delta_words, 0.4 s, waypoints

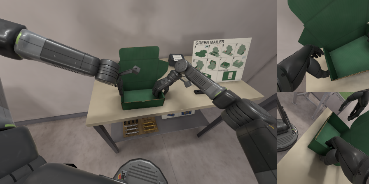R 138 480 404, 4 100 0, -99 4 -16, 10, tips 15 37 123, 20 62 125, 4 62 124, -12 62 121, -28 60 109. L -101 385 377, 7 100 2, 23 0 -97, 65, tips 15 -7 124, 21 -87 126, 4 -87 125, -12 -88 121, -28 -90 109. Base. Head 13 45. Camera 1383, -1 73 68, 100 1 0

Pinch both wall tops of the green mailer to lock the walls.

R up 6 open 24t500486501i501510500m500510501r500510501l500515500 L left 3 down 6 away 5 cw 1 open 1t500500500i500500500m500500500r500500500 B500500500
